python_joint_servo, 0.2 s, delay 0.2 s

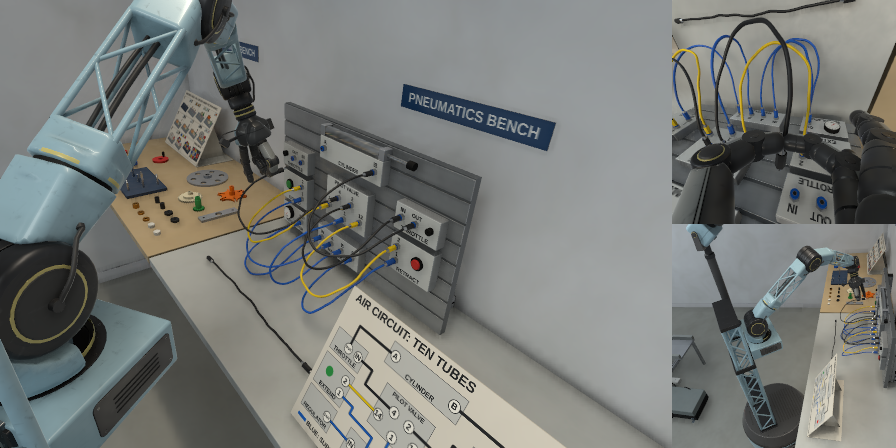R joints 3 48 24 79 -43 68 -18, 844 51 280, 2 -37 -93, 61 74 -28, 0, tips 0 -11 158, 30 94 176, 0 7 160, -30 95 176. Torso joints 602. Base. Camera -202 -471 769, 84 25 -49, 31 -95 5
arm.servo_j([0.060, 0.836, 0.423, 1.371, -0.750, 1.183, -0.314])
arm.gripper.move(0.000)
arm.move_thumb(0.000, -0.011, 0.158)
arm.move_index(0.030, 0.094, 0.176)
arm.move_middle(0.000, 0.007, 0.160)
arm.move_ring(-0.030, 0.095, 0.176)
torso.move(0.602)
base.move(0.000, 0.000, 0.000)

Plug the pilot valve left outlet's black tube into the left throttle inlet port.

arm.servo_j([0.069, 0.892, 0.442, 1.290, -0.818, 1.158, -0.437])
arm.move_thumb(0.000, 0.006, 0.147)
arm.move_middle(0.000, -0.018, 0.141)
